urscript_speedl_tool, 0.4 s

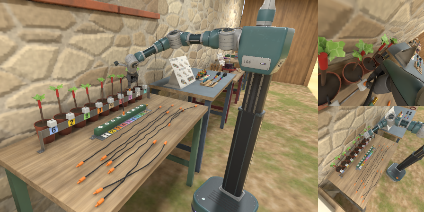R -189 391 1343, -6 100 0, -1 0 100, 0, tips 15 38 125, 17 54 126, 7 44 68, -10 41 60, -22 41 55. Base. Camera 558, 2 37 93, 100 -6 0

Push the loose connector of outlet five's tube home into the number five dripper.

speedl(in_tool([0.001, -0.001, -0.010, 0.00, 0.00, 0.00]), a=5)
rq_move(255)
set_thumb([0.001, 0.006, -0.002])
set_index([0.001, -0.005, -0.002])
set_middle([0.000, 0.001, -0.004])
set_ring([0.000, 0.002, -0.004])
set_little([0.001, 0.000, -0.004])
set_base([0.000, 0.000, 0.000])
